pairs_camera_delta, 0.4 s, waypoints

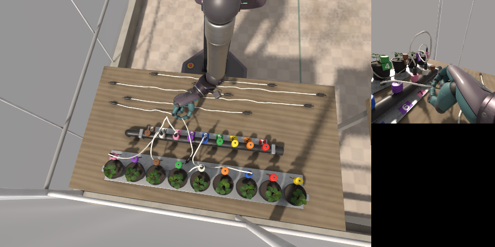R -26 -14 914, -23 84 50, -92 -2 -39, 0, tips 18 35 106, 20 49 107, 7 45 63, -10 42 56, -22 42 51. Base. Camera 909, -7 -31 -95

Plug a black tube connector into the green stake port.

position x=+6 y=-40 z=+5 rotation rx=-0.2 ry=+0.0 rz=-0.1 thumb thumb_x=+1 thumb_y=+9 thumb_z=-4 index index_x=+2 index_y=-9 index_z=-6 middle middle_x=+0 middle_y=-1 middle_z=+1 ring ring_x=+0 ring_y=+0 ring_z=+0 little little_x=+0 little_y=+0 little_z=+0
